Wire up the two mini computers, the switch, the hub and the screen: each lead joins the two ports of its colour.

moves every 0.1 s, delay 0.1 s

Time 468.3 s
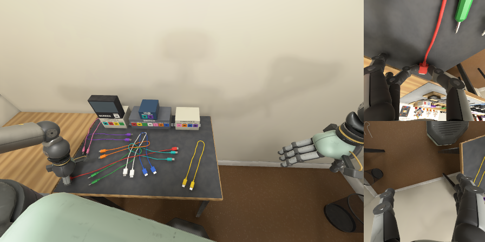C549 R605609299500600499403500525126t500425645i523574647m500574647r477574647e636517236 L365672308471594484549500413017t500516645i523418643m500482647r477422645e361559269

L501499500t500501500i500501500m500499499
L501498500t500502500m500499500
L502489500t500504500i500502501m500496500
L504477501500501499500m500497500
L514473511501503497500t500504500i500497499m500498500r500495498
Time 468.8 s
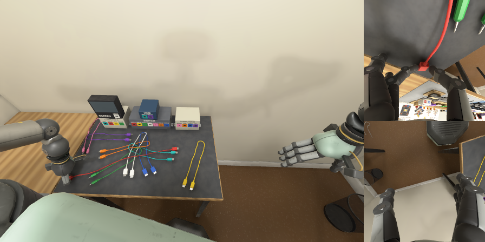C549 R605609298500600499403500525126t500425645i523574647m500574647r477574647e637517235 L365669308471594483549499413023t500519645i523419643m500479647r477422645e361558268

L528475525503506495500t500503500i500489494m500501500r500485492
L538483536504508493500i500487492m500501500r500483491
L542492540504509492500i500487491r500485490
L540502539504508493500t500501500i500489493r500489491
L540508539504508493500i500493495r500495496
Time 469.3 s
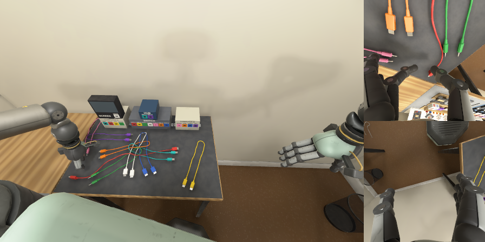C549 R605609299500600499403500525126t500425645i523574647m500574647r477574647e636517235 L383661325481598492537500407026t500522645i523406635m500479646r477404635e362558274

L532515530503506494500i500494496r500493494
L522521521
L512517510501501499500i500497498
L504507503r500497497
hold
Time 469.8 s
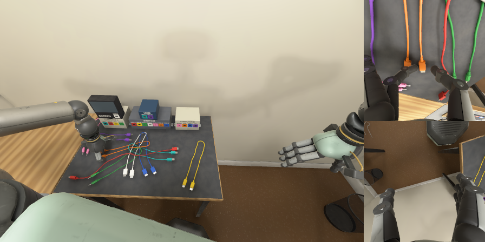C549 R604609298500600499403500525126t500425645i523574647m500574647r477574647e636517235 L396669337487599496531500405027t500523645i523397629m500479646r477400631e369560289

Lr500497497
Lt500499500r500497498
L508498501t500498499m500503499e504496509
L517496505500501500500t500499500m500500501e508498514
L515500506t500498499m500503499r500499499e508500514
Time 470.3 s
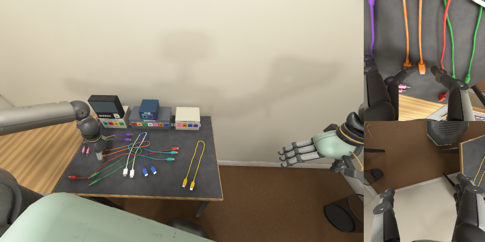C549 R605609298500600499403500525126t500425645i523574647m500574647r477574647e637517235 L398669338487599496530500405025t500522645i523399631m500480646r477398630e369559290

L506509501t500493498i500501500m500509497r500503503e506502510
L498508505t500500501i500498498m500501500r500499500e506503509
L493503512t500501501i500497497m500498501
L493500506t500503501i500496496
L497500493i500496496
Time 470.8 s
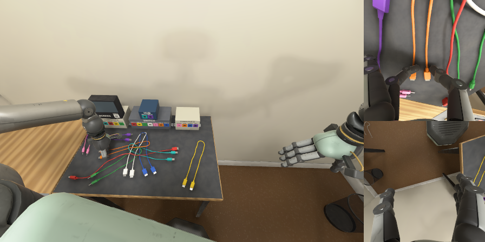C549 R605609298500600499403500525126t500425645i523574647m500574647r477574647e637517235 L399672343487599496530500405021t500520645i523400632m500482646r477398630e372560295

L496499486
L492499487
L494500490
L498501494
hold
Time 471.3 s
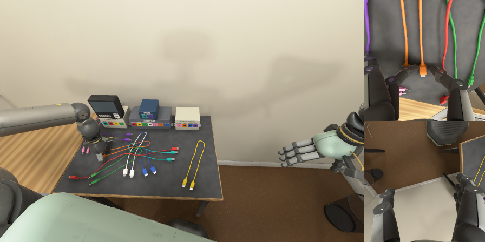C549 R605609298500600499403500525126t500425645i523574647m500574647r477574647e637517235 L396672338487599496530500405024t500522645i523401632m500480646r477398630e370560291

L501500499
hold
hold
hold
L500502499t500499500i500497497
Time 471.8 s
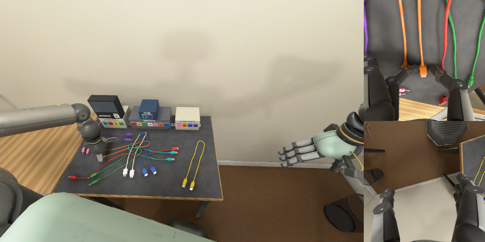C549 R605609298500600499403500525126t500425645i523574647m500574647r477574647e636517235 L396672337487599496530500405024t500522645i523401632m500480646r477398630e369560290

L501505500t500496500m500504500
L501505500t500496500m500505500
Lt500496500
L502505501t500496500m500505500
Lm500505500
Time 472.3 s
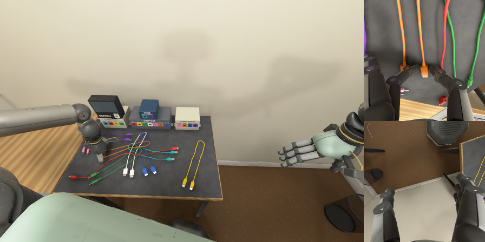C549 R604609299500600499403500525126t500425645i523574647m500574647r477574647e636517236 L396673338487599496530500404018t500519645i523401633m500484646r477398630e370560292

L501503501t500496500
L501498501m500505500
L503485501501502500500t500497499m500505498
L507469502500506501500t500491496i500499499m500516492r500502501
L521460506500517501500t500484493i500502502m500525487r500505504
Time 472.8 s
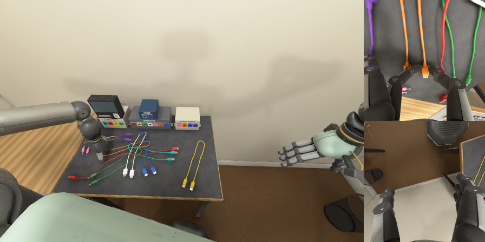C549 R605609298500600499403500525126t500425645i523574647m500574647r477574647e637517235 L398668338487599496527500404013t500518645i523401633m500487647r477398630e370559290

L536459512500529500500i500505504m500523488r500507506
L546466517500537500500t500483492i500506504m500524487r500506504
L550476519500541501500i500505504r500504503e520491532
L552486520500544501500t500481492i500505504m500524488r500503502e525490534
L553493521500546501500t500482492i500506504r500505503e529487535
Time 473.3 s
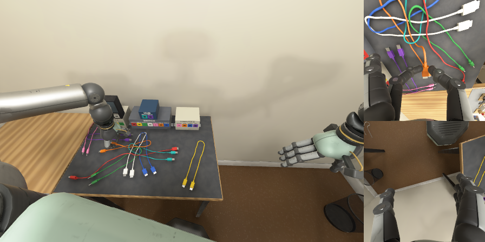C549 R605609298500600499403500525126t500425645i523574647m500574647r477574647e636517235 L419651347486599506465500406010t500517644i523408638m500490645r477408638e374556299

L551498520500545501500i500503502r500503502e531490534
L551499520500545500500m500525487r500504502e529495529
L553502520501545500500r500504502e532497528
L552507521501544500500e534500527
L552512523501541500500r500504502e536508526
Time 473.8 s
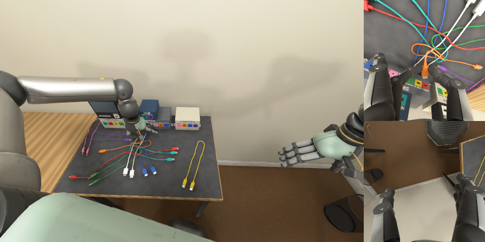C549 R604609298500600499403500525126t500425645i523574647m500574647r477574647e636517235 L448651358494599514406499466010t500517644i523414642m500489645r477415642e391551316

L549519522500535500500r500504502e537512524
L536523521500524500500e533511519
L521521520501512499500r500503502
L509512516501505499500
L501502510
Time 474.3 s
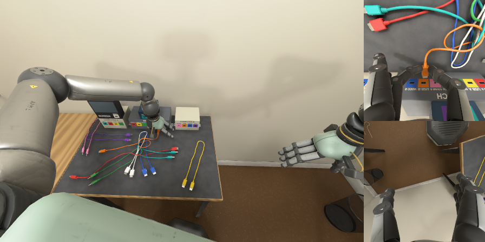C549 R604609298500600499403500525126t500425645i523574647m500574647r477574647e636517234 L468662370501599515401500512010t500517644i523414642m500489645r477419644e408556327

L499499504r500500499
hold
hold
Lr500502501
hold
L499495494500501500500
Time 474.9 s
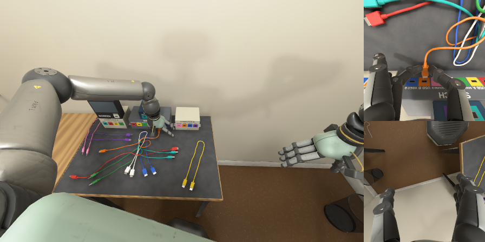C549 R604609298500600499403500525126t500425645i523574647m500574647r477574647e636517234 L468663372502599515401500512010t500517644i523414642m500489645r477420644e410557328

L498488485500505500500
L497487479500515500500
L495491479499529500500
L495497482499539501500
L494501485499542501500e489493494
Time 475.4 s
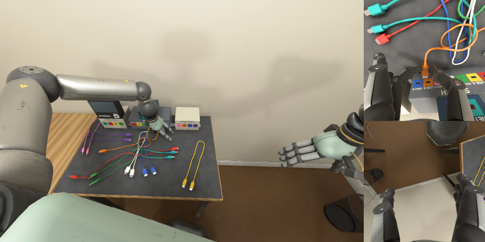C549 R604609298500600499403500525126t500425645i523574647m500574647r477574647e636517234 L467658365505599514407500536010t500517644i523414642m500489645r477422645e404554325

L494505486499541501500
L494506487499542501500
L495510489499542501500
L496513492499542501500
L496518493500534501500
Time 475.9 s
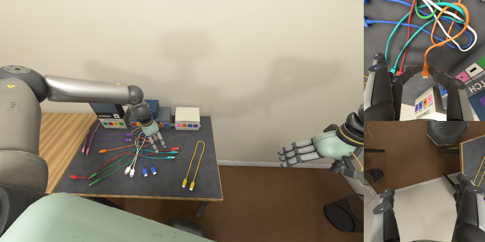C549 R604609298500600499403500525126t500425645i523574647m500574647r477574647e636517235 L465662358512599505461500592010t500517644i523414642m500489645r477422645e400553322

L498523496500520501500
Re499500502 L499522498500509501500e506516504
L500515499t500482492m500524488
L499507499501501500500
L499502499m500526486
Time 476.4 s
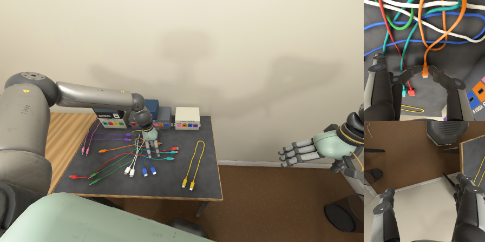C549 R604609298500600499403500525126t500425645i523574647m500574647r477574647e636517234 L464672356511599500495500600010t500517644i523414642m500489645r477422645e402558324

L499500498
hold
hold
hold
hold
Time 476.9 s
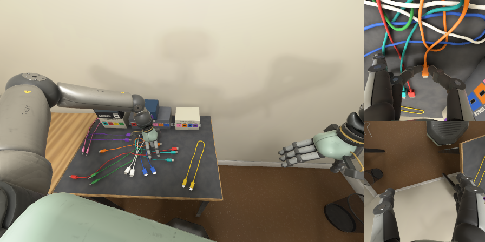C549 R604609298500600499403500525126t500425645i523574647m500574647r477574647e636517235 L464673356511599501496500600010t500517644i523413642m500490645r477422645e402558324

L500500500
hold
hold
hold
Lt500483493i500497498m500525487
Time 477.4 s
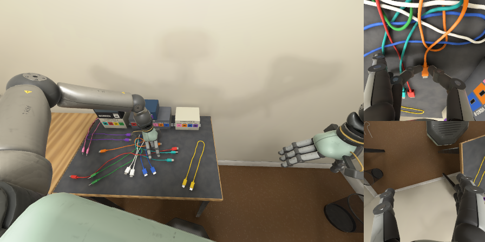C549 R604609298500600499403500525126t500425645i523574647m500574647r477574647e636517235 L464673356511599501496500600010t500517644i523413641m500489645r477422645e402558324

L500499499t500488495i500496497m500517491r500494497
L500498499t500499499i500492494m500501498r500486492
Lt500506501i500487490m500490501r500482490
L499497499t500507501i500486489m500488502r500481487
L499496499t500507501i500490492m500489502
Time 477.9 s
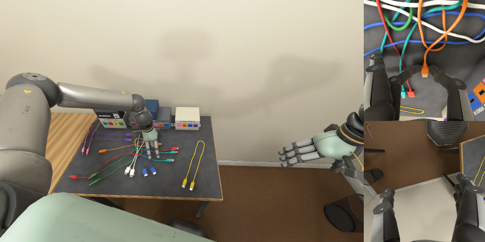C549 R604609298500600499403500525126t500425645i523574647m500574647r477574647e636517234 L464672356511599501496500600017t500519645i523407637m500485646r477408637e402558324

L500491499t500504500i500493494m500495500r500493494
L500486499m500499500
L499485499500505499500
L498487499500508499500i500497497r500499499
L498492499500506500500
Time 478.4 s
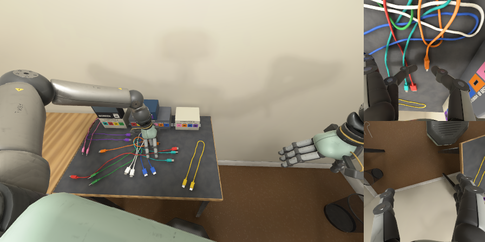C549 R604609298500600499403500525126t500425645i523574647m500574647r477574647e636517234 L464667356512599500501500600029t500524645i523399631m500477647r477398630e400556323

hold
Li500497497
hold
L500500500500499500500
L501504500500492502500
L502508501500486503500
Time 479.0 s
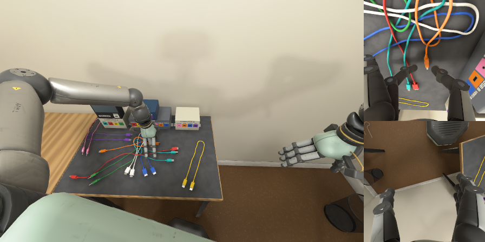C549 R604609298500600499403500525126t500425645i523574647m500574647r477574647e636517234 L463666356512599500504500600029t500524645i523400631m500478647r477398629e400555323

L501512500500490502500
L500513498500496501500
L500508495
L500501493
L500498490
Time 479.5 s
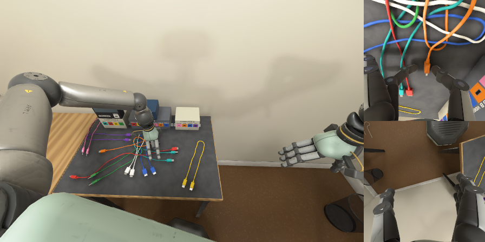C549 R604609298500600499403500525126t500425645i523574647m500574647r477574647e636517234 L464671356509600501490500599029t500524645i523400631m500478647r477397629e403558324

L501497488
L501494492
L500491498500502500500e500493500
L494493504500508497500e494493496
L490497507500513495500
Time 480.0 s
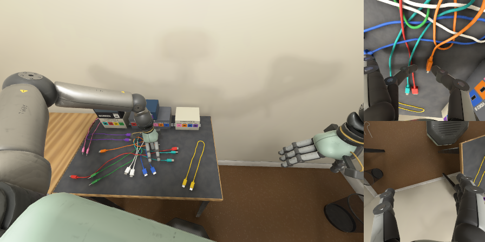C549 R604609298500600499403500525126t500425645i523574647m500574647r477574647e636517235 L464669352509600501491500600029t500524645i523400631m500478647r477397629e402557324

L491500505500510496500
hold
hold
hold
hold
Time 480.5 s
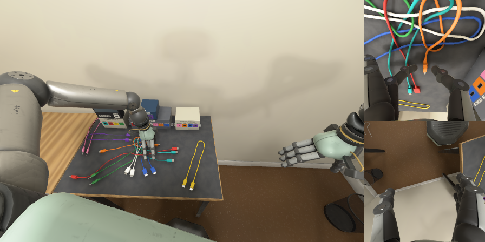C549 R604609298500600499403500525126t500425645i523574647m500574647r477574647e636517234 L462669355514599500504500600029t500524645i523400631m500478647r477397629e398556321

hold
L500497504500502500500t500497500i500497498m500504500
L500495509500503500500t500495500m500505500
L501495512500503500500m500506500
L501497511500503500500t500498500m500501500
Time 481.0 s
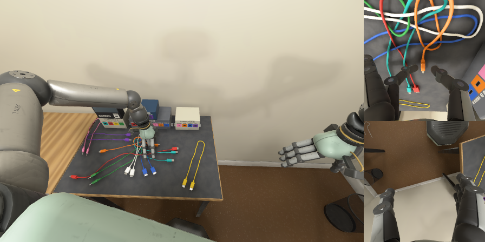C549 R604609298500600499403500525126t500425645i523574647m500574647r477574647e636517235 L462668357514599499506500600025t500522645i523399630m500480647r477397629e399555322

L501501506t500496499i500501501m500507498r500501501
L500506501t500499500i500499500m500501500r500499500
L499505496t500497499i500500501m500505498r500500501
L499501493t500492498i500503503m500511496r500504504
L500499492t500499501i500500499m500498501r500501500
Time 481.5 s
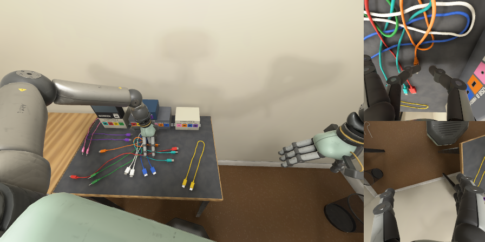C549 R604609298500600499403500525126t500425645i523574647m500574647r477574647e636517234 L462669359514599498509500600016t500519644i523397629m500485646r477397629e401556323

L500499492t500501501i500499499r500499499
L500500492
L500501493
L500503493
L499504493
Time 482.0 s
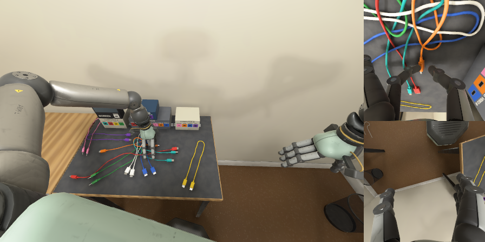C549 R604609298500600499403500525126t500425645i523574647m500574647r477574647e636517235 L462669356514599499509500600015t500517645i523397629m500484647r477397629e399556322

L499504494
L500503494
L500504495
L500504496
L500503497
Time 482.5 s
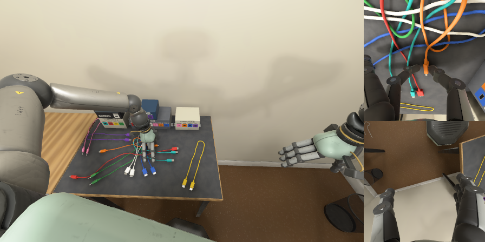C549 R604609298500600499403500525126t500425645i523574647m500574647r477574647e636517235 L462672353514599499509500600016t500518645i523397629m500484647r477397629e399558322

L499502499
L499501499
hold
hold
hold
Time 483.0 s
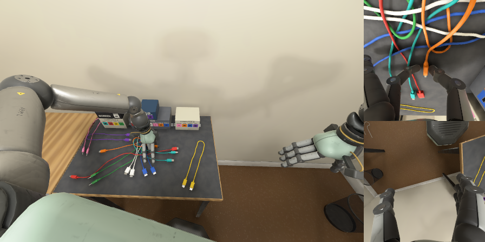C549 R604609298500600499403500525126t500425645i523574647m500574647r477574647e636517235 L462673352514599499509500600016t500518645i523397629m500484647r477397629e399558322

hold
hold
hold
hold
hold
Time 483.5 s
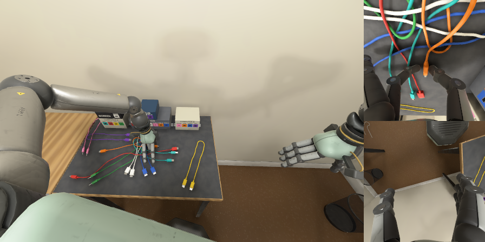C549 R604609298500600499403500525126t500425645i523574647m500574647r477574647e636517235 L462673352514599499509500600016t500518645i523397629m500484647r477397629e399558322

L500496499m500501500
L500492499t500497499m500505498
L500485500t500493498i500504504m500511496r500504504
L500481500t500489496i500506505m500517493r500506505
L499487504t500501501i500499499m500497502r500500499e502490502
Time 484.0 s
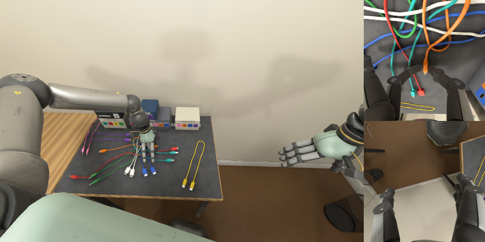C549 R604609298500600499403500525126t500425645i523574647m500574647r477574647e636517234 L462670352514599499509500600010t500516644i523398630m500488645r477398630e398557321

L499495508500501500500e506495504
L499499510500502500500t500505502m500490504
L498501510500502500500r500498499
L498504505r500499500
L499508500
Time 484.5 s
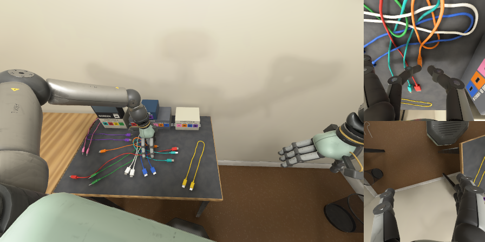C549 R604609298500600499403500525126t500425645i523574647m500574647r477574647e636517235 L462667357514599498511500599012t500516645i523397629m500486647r477398629e399555322

L499507499
L500504499
L500502497
L499500494
L499500493m500498501
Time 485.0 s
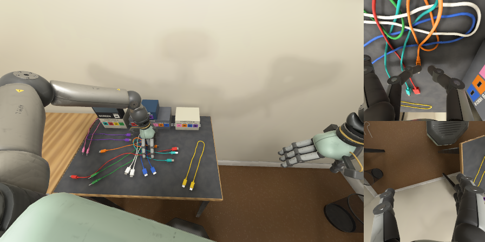C549 R604609298500600499403500525126t500425645i523574647m500574647r477574647e636517235 L462669357514599498511500599012t500516645i523397629m500487646r477398629e400556323

L499500492m500497501
L499501492
L499502492m500496502
L499503493m500496502
L499504494
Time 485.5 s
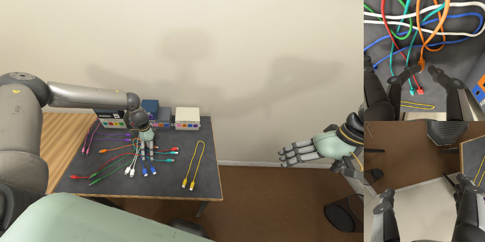C549 R604609298500600499403500525126t500425645i523574647m500574647r477574647e636517235 L461670354514599498511500599013t500516645i523397629m500485646r477398629e398557322

L500503494m500501500
L500503495
L499502497
Lm500501499
L500499499
